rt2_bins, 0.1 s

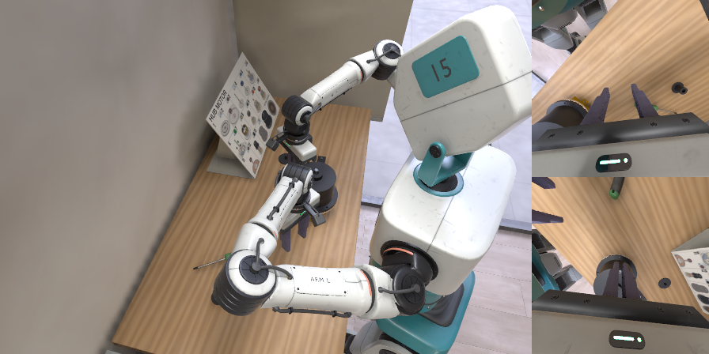R 433 -18 194, 0 0 -100, 91 -40 0, 8. L 330 150 161, 0 0 -100, 22 98 0, 52. Base. Camera 54 625 1052, 40 -52 -75, -82 -57 -4

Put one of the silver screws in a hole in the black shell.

0 128 129 125 128 127 127 254 128 128 128 128 128 128 152 128 128 128
